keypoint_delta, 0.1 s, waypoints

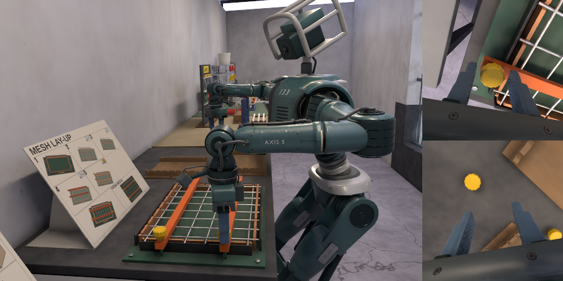R 13 322 1598, 0 100 0, 69 0 -73, 52. L 12 366 691, -1 100 0, -1 0 100, 44. Base. Camera 436, -1 22 98, 100 5 0

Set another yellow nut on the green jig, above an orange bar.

R498530541502500504498500500 L500500500500500500500500500 B500500500
